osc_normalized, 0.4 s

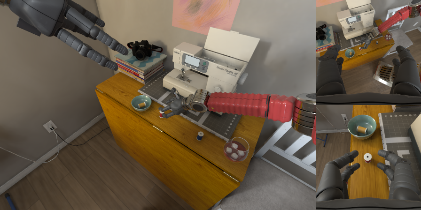R 619 -117 86, 52 49 -69, 69 -73 0, 45, tips 18 -31 147, 18 30 147, -18 30 146, -18 -31 147. L 432 68 533, 32 -66 -68, -92 -39 -5, 126, tips 18 74 147, 18 -74 147, -18 -74 147, -18 74 147. Camera 92 -10 675, 68 -8 -73, -12 -99 0

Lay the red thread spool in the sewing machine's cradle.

[0.081, 0.091, -0.150, 0.000, 0.000, 0.000, 0.28, 0.000, 0.000, 0.000, 0.000, 0.000, 0.000, 0.000, 0.000, 0.000, 0.000, 0.000, 0.000, 0.000, 0.000, 0.000, 0.000, 0.000, 0.000, -1.00, 0.000, 0.000, 0.000, 0.000, 0.000, 0.000, 0.000, 0.000, 0.000, 0.000, 0.000, 0.000]
